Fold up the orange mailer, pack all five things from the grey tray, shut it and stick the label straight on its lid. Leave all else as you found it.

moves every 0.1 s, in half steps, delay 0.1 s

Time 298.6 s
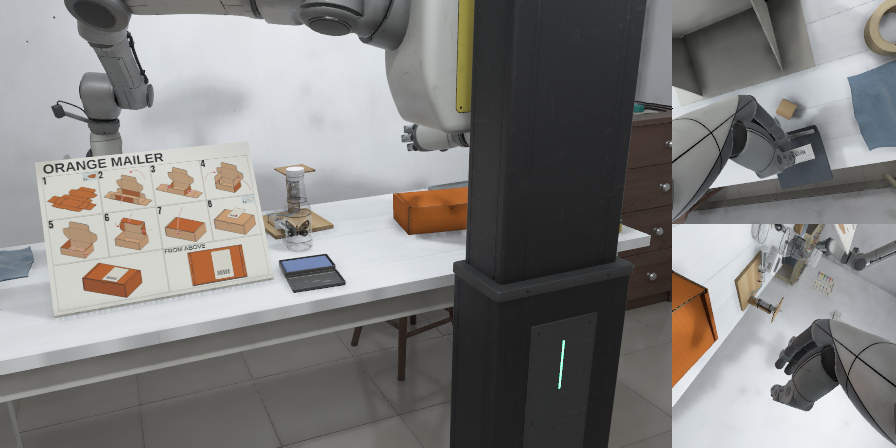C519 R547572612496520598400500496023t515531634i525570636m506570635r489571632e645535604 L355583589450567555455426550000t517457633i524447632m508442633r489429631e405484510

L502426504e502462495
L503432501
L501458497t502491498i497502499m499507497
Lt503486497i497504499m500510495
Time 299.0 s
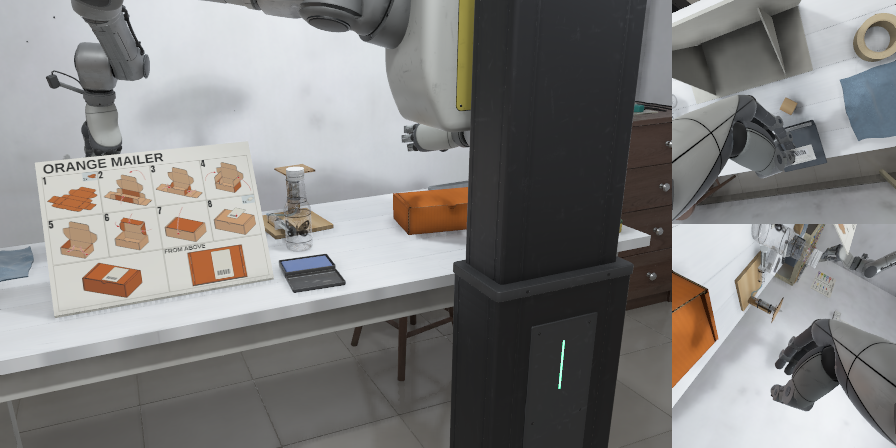C519 R547572612496520598400500496023t515531634i525570636m506570635r489571632e645535604 L355570589450567555455426550000t517457634i525447631m506443633r489429631e405477507

Lt503482495i497506498m500513494
L503498501t504477492i497510496m499513493
R504498500498500501500t500498501i500502500m500503501r500502500 L510492502t505475490i498513494m498512493
R521498505490500498500t499496501i500504500m500504501r500504500 L542476512501502502500t506471487i499516492m497511492
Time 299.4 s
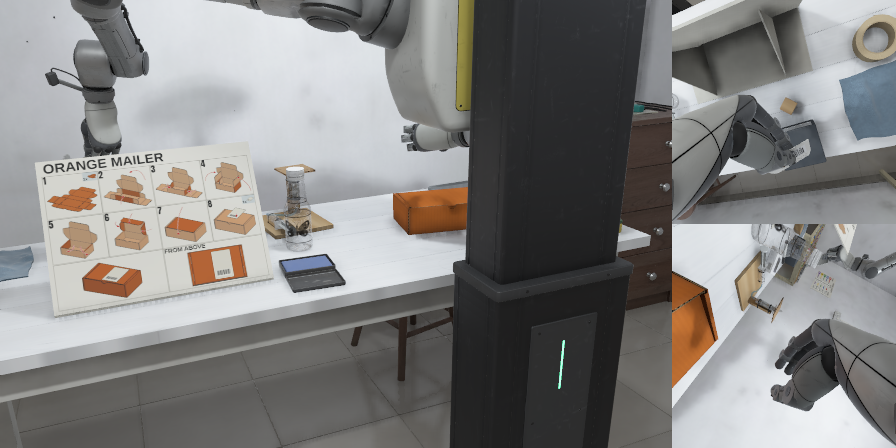C519 R547572612496521598400500496024t515530634i525571636m506571635r489572632e646534604 L355570590450567555455426550000t517458635i522446633m509447632r489429631e405476507

R537498511481498498500 L579460523502502504500
R546498515477498498500t500498500m500502500 L597452527502502504500
R548496516474498497500 L601452527502504504500t502492496i502503498m501498501e506470504
R544496516474498497500 L599460528502504504500t503487493i502504497m502496502e507474510
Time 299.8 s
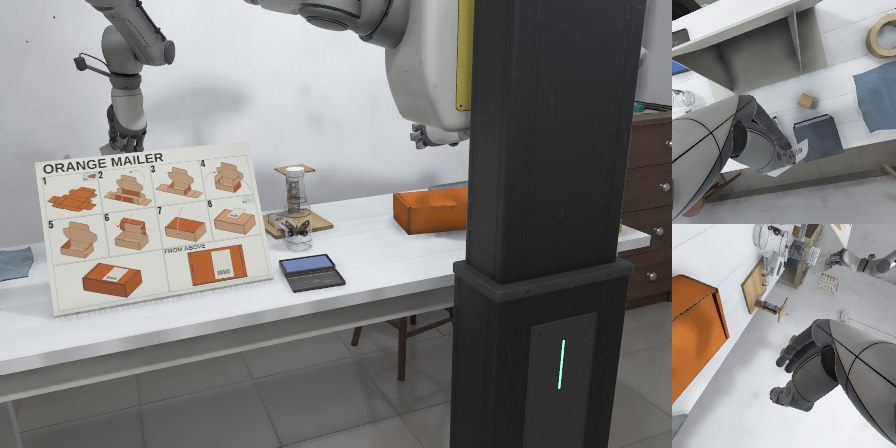C519 R555572615496536593400502495031t515527635i525574636m506574636r489575632e657524603 L373561595449565557458424550000t517458635i521446632m505447631r489429631e405470505

R541498515474498497500 L601470527502504504500t504483490m503494503e507482514
R541498515474496497500 L605478526504504503500t505479487i501508495e507486519
R544496516474496497500 L607484522504504503500t505475486i500511494m501501500
R544496516474498497500 L608490519502504504500t505474487i498513494m498507498
